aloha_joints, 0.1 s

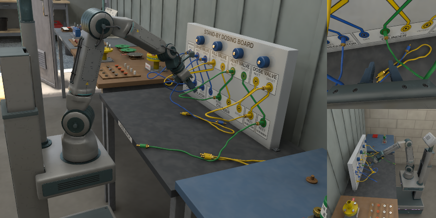R joints 24 8 32 112 -29 25 36, 605 22 144, 63 -7 -78, -12 -99 -1, 33. Torso joints 331. Base. Camera -189 -1175 604, 44 82 -37, 89 -46 4
[0.421, 0.137, 0.558, 1.959, -0.506, 0.440, 0.628, 0.30, 0.331, 0.000, 0.000, 0.000]

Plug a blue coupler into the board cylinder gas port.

[0.322, 0.210, 0.432, 2.030, -0.769, 0.344, 0.913, 0.30, 0.330, 0.000, 0.000, 0.000]
